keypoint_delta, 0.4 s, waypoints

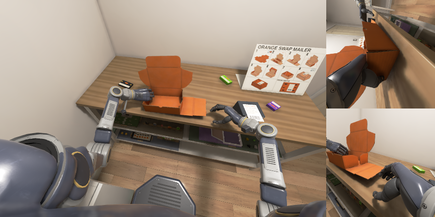R 293 563 373, -61 75 28, -11 -42 90, 51, tips 15 14 125, 21 79 126, 4 79 125, -13 80 122, -27 82 109. L -96 587 540, 25 69 68, -97 14 21, 3, tips 12 -39 123, 17 -57 124, 4 -57 125, -12 -58 121, -27 -58 109. Base. Head 12 53. Camera 615, 0 80 60, 100 0 0

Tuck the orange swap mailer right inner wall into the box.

R487520503500499505501503497t500500500i500500500m500500500r500500500l500500500 L495501502512499497503499499t509460476i503519491m500512495r501504499l500501500 B500500500
